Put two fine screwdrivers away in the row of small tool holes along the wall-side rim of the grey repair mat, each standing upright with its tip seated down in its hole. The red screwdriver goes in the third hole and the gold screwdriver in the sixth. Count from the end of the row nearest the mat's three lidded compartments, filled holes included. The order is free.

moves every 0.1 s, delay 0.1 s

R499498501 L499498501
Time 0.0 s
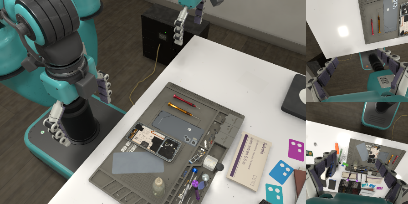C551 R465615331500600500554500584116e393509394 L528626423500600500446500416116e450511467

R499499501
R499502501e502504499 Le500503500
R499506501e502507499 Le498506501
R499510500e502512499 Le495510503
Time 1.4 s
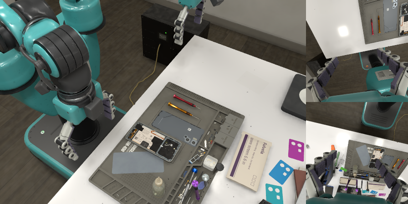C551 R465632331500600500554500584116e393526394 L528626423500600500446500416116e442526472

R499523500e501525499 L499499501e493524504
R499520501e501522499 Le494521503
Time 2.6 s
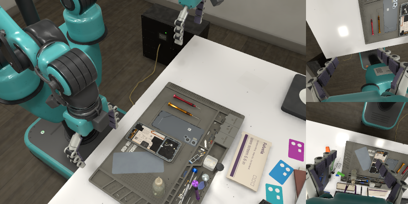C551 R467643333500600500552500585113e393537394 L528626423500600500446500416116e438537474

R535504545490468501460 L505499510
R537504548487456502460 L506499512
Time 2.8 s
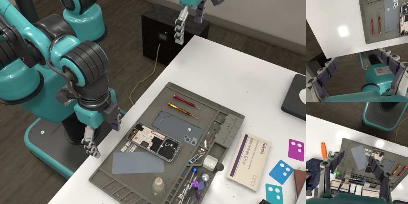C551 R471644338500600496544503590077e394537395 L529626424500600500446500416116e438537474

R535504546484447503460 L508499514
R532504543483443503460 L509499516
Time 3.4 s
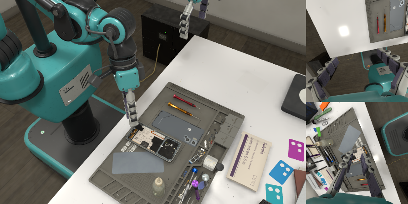C551 R486647358508596472460529587026e393537400 L533626431500600500446500416116e439537474

R524506535478441508500 L510499517
R524506535477442509500 L510499517
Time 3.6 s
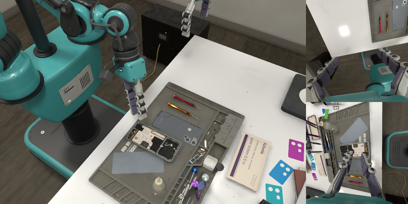C551 R490648363514592464434536566026e394537401 L535626433500600500446500416116e440537474

R524506534476442509500 L509499516
R524506533474442509500 L509499515
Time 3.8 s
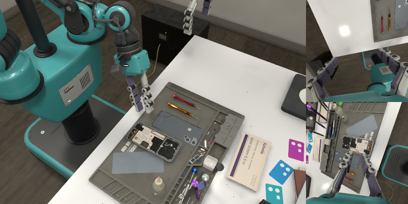C551 R494649369522588459416539538026e394537402 L536626436500600500446500416116e440537474

R524507533473443509500 L508499514
R523508533471444509500 L507498512
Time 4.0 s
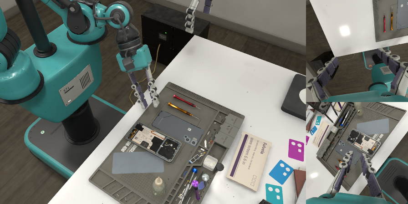C551 R498650374532583455407538505026e396537403 L538626438500600500446500416116e441537474

R525510535470445509500 L505498510
R527512537469446508500 L504498507
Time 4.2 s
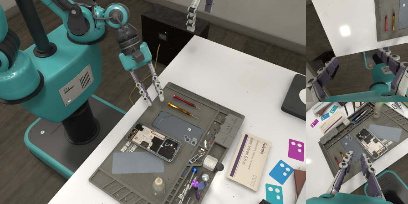C551 R502652379542578453409531472026e398538404 L539626440500600500446500416116e442537474

R530515540470451507500 L502499505
R531518541473457506500
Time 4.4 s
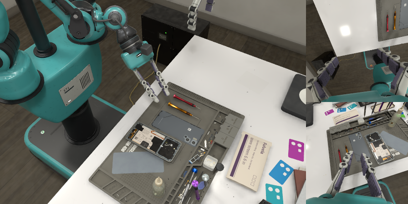C551 R506654385552572454421520443026e402538406 L540626441500600500446500416116e442537474

R530522539480468504500
R526524534487479503500
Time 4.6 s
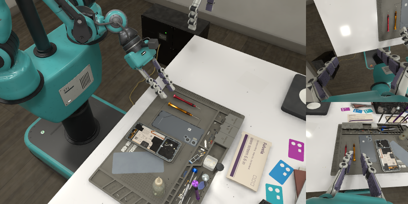C551 R511657391560567456435508424026e409540408 L540626442500600500446500416116e442537474

R518522523493489501500 L499498500
R510518514497495501500
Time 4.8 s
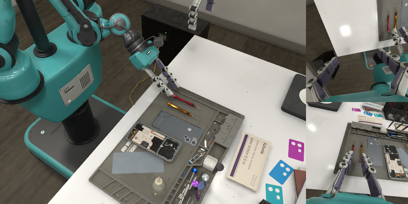C551 R516661396564565458444502417026e416543410 L540626442500600500446500416116e442537475

R504512506
R501507502
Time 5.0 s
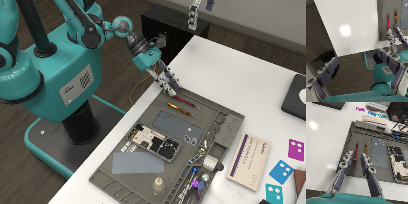C551 R517664398565564459446500416026e421546412 L540626442500600500446500416116e442537475

hold
R499501500
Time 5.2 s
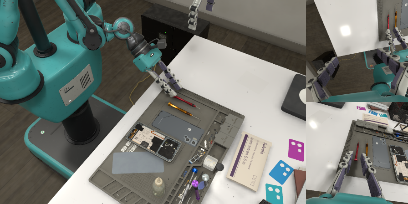C551 R518665399565564459447500415026e423547413 L540626442500600500446500416116e442537475

hold
hold
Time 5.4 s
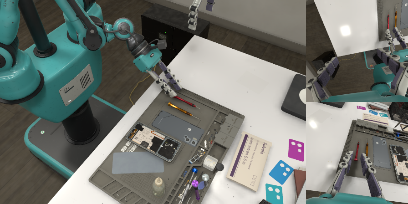C551 R518665399565565459447500415026e424547413 L540626442500600500446500416116e442537475

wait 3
R498498500 L498497500
R498497500 L497497499
hold
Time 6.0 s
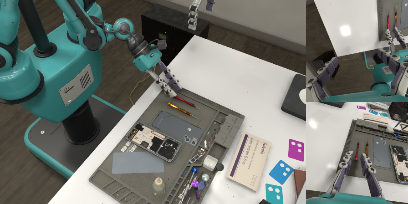C551 R517665399564565459446500416026e424547413 L540626442500600500446500416116e442537475

hold
hold
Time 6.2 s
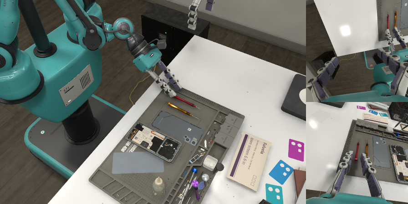C551 R517665399564565459446500416026e424547413 L540626442500600500446500416116e442537475

L499498500
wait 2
R498503499500500500494
R498509500
R498513500
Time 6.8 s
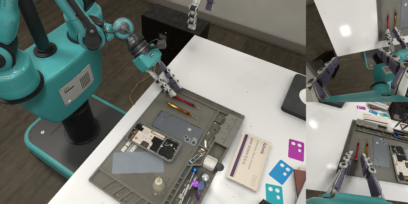C551 R517665399564565459447500416026e424547413 L540626442500600500446500416116e442537475

R499513500
R499510500
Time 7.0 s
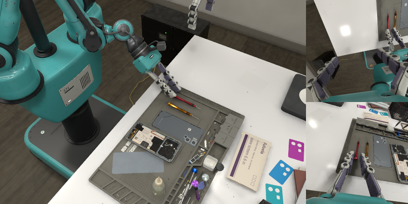C551 R517667399564565459447500415020e426548414 L540626442500600500446500416116e442537475

R499507500
hold
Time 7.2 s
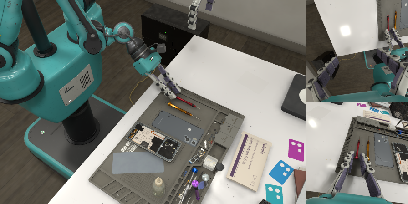C551 R517670399565565459447500415020e428550414 L540626442500600500446500416116e442537475

hold
hold
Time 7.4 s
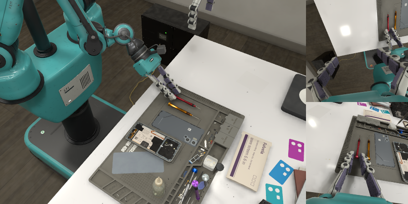C551 R517671399564565459447500415020e429550414 L540626442500600500446500416116e442537475

R499499499500500500480
hold
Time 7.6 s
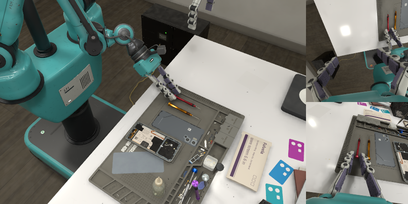C551 R517671399564565459447500416020e429551414 L540626442500600500446500416116e442537475

hold
hold
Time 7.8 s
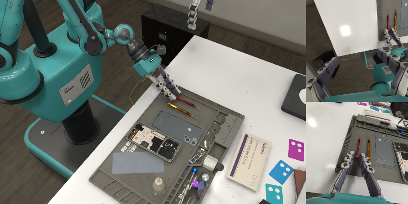C551 R517671399564565459447500416015e429551414 L540626442500600500446500416116e442537475

hold
hold
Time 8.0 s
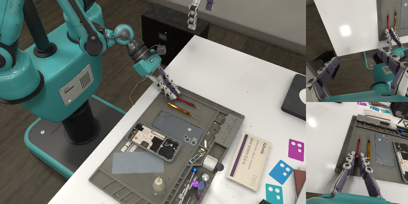C551 R517671399564565459447500415013e429551414 L540626442500600500446500416116e442537475

R499498500
R499495500
R499492500
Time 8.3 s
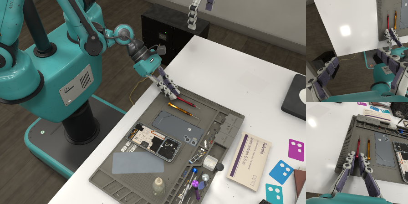C551 R517671399564565459447500416013e429551414 L540626442500600500446500416116e442537475

R499486500
R499482500
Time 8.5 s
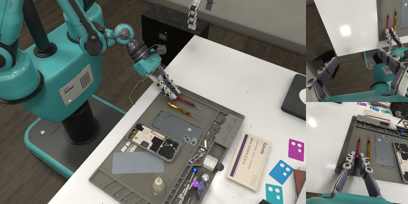C551 R517670399564565459446500416013e429550414 L540626442500600500446500416116e442537475

R499478500
R498477500
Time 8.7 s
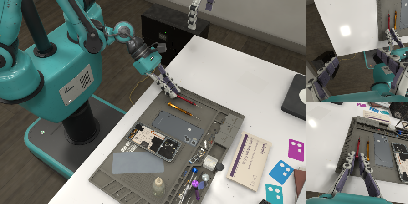C551 R517668399564565459446500416013e426549414 L540626442500600500446500416116e442537475

R498480500
R499484500
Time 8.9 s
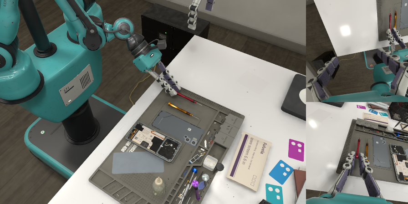C551 R517665399564565459446500416013e423547413 L540626442500600500446500416116e442537475

R499489500
hold
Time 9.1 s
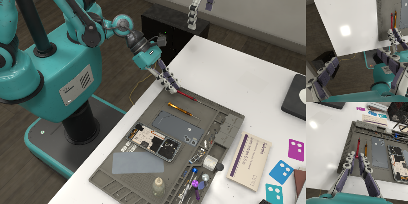C551 R517662399564565459446500416013e420545412 L540626442500600500446500416116e442537475

hold
hold
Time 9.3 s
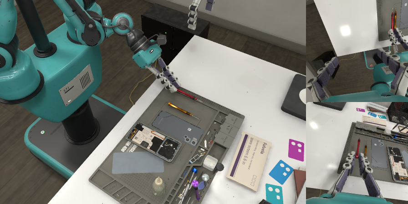C551 R517661399564565459446500416013e419545412 L540626442500600500446500416116e442537475

hold
R501491497
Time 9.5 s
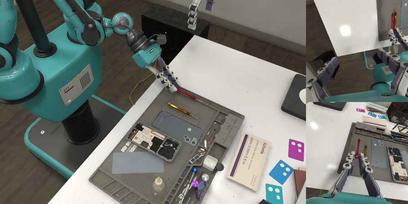C551 R517661399564565459447500415013e419545412 L540626442500600500446500416116e442537475

R502483492502502499500
R505470479508508500500
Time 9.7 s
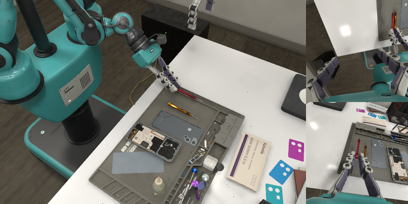C551 R517660398564565459446500416013e418544412 L540626442500600500446500416116e442537475

R507461466516515500500
R509458454526525500500
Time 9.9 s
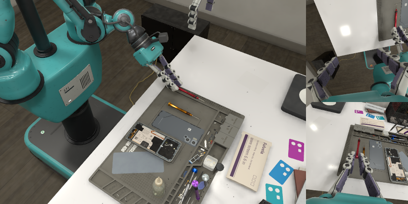C551 R518656396562567459443503418013e415543410 L540626442500600500446500416116e442537475

R509460448534533499500
R507465447539540498500
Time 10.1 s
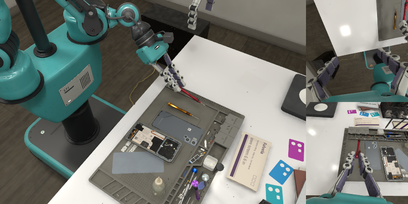C551 R520649388557573461433514427013e408540407 L540626442500600500446500416116e442537475

R506470448541544497500
R504475449542545497500
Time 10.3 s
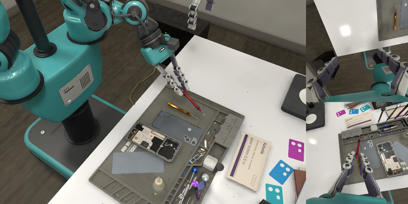C551 R522644380549581467419527448013e404539404 L540626442500600500446500416116e442537475

R504477449543546496500
R504480449543546495500
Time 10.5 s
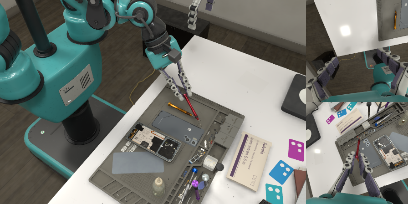C551 R522641372543587474410537476013e403539401 L540626442500600500446500416116e442537475

R504481449543546495500
R504483449543545494500
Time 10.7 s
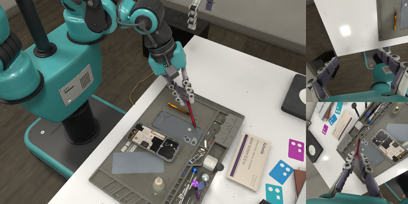C551 R523638365540591485409541508013e404539399 L540626442500600500446500416116e442537475

R504485449543545494500
R505487447543544493500
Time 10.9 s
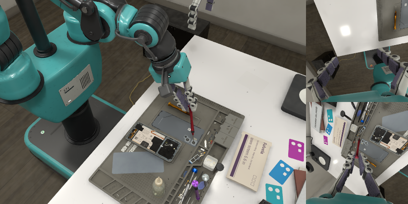C551 R524636357540592497416538539013e406540395 L540626442500600500446500416116e442537475

R506488444543543492500
R508490437540540491500
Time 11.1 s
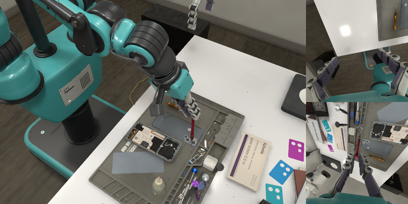C551 R525634349543590508429528565013e408541391 L540626442500600500446500416116e442537475

R511493431536535492500
R515501431526525494500
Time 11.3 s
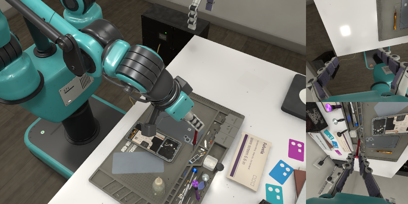C551 R527633339550585517447514583013e411543385 L540626442500600500446500416116e442537475

R519511437516515496500
R519520453
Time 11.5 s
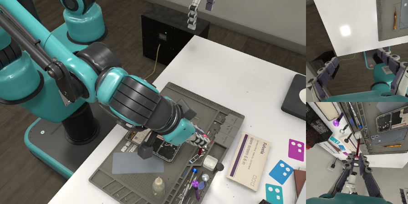C551 R529633328555580522459503591013e415546378 L540626442500600500446500416116e442537475

R517526470
R512524485
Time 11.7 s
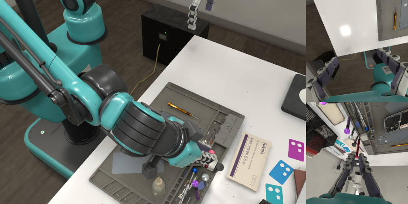C551 R533636321557579524462499593013e419551372 L540626441500600500446500416116e442537475

R508519493
R504512497500501500500
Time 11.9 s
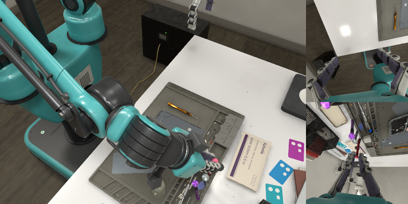C551 R535641319557579524463499593013e422554369 L540626441500600500446500416116e442537475

R501508499
R500504500
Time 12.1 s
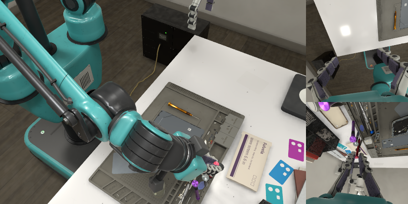C551 R535643318557579523463499593013e424555368 L540626441500600500446500416116e441537475

R499502500
hold
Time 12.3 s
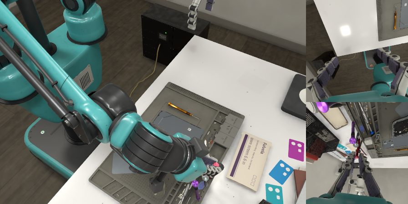C551 R535644318557579523463499593013e424556367 L540626442500600500446500416116e441537475

hold
hold
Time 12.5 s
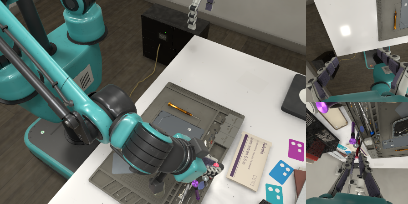C551 R535644318557579523463499593013e424556367 L540626442500600500446500416116e442537475

R499499501
R499500500
R499501500
R499501500
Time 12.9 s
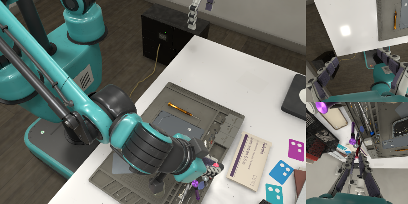C551 R535644318557579523463499593013e424556367 L540626442500600500446500416116e442537475

R499501500
hold
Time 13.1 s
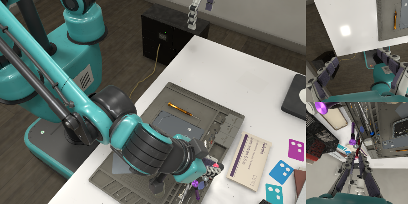C551 R535645318557579523463499593013e424556367 L540626442500600500446500416116e442537475

R499501500
hold
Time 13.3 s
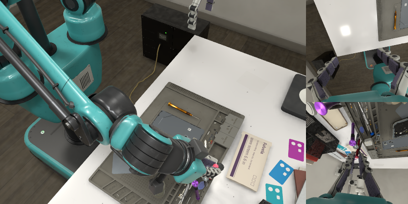C551 R535645318557579523463499593013e424556367 L540626442500600500446500416116e442537475

R499501501
hold
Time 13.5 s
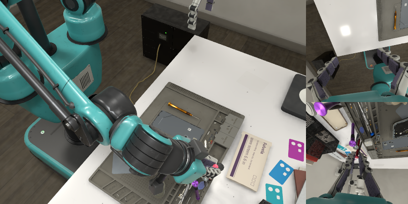C551 R535645318557579523463499593013e425556367 L540626442500600500446500416116e442537475

R500500501
R500501500
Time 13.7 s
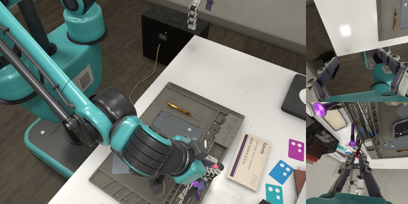C551 R535646318557579523463499593013e425556367 L540626442500600500446500416116e442537475

hold
R499501500
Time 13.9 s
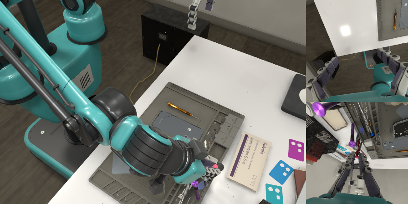C551 R535646318557579523463499593013e425556367 L540626442500600500446500416116e442537475

R499501501
R499502501499500500500
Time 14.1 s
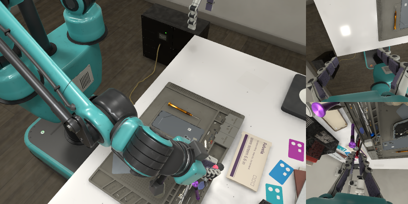C551 R536647318557579523463499593013e425557366 L540626442500600500446500416116e442537475

R499502501
R499502501
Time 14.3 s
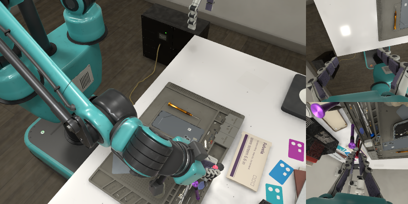C551 R535647318557579523463499593013e425557366 L540626442500600500446500416116e442537475

hold
hold
